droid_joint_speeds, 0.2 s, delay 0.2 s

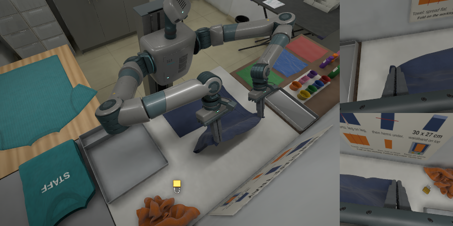R joints 116 36 -88 111 -93 91 -105, 632 -148 1059, 50 0 -87, 0 -100 -1, 3. L joints 118 47 -115 124 -109 69 -100, 632 231 903, 53 -1 -85, -1 -100 0, 3. Torso joints 543. Base. Camera 744 -474 1715, -43 30 -85, 56 83 1

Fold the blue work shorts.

[0.02, 0.01, 0.01, 0.05, 0.01, 0.02, 0.03, 0.99, 0.02, 0.02, 0.01, 0.05, -0.01, 0.02, 0.03, 0.99, 0.000, -0.068, 0.000, 0.00]
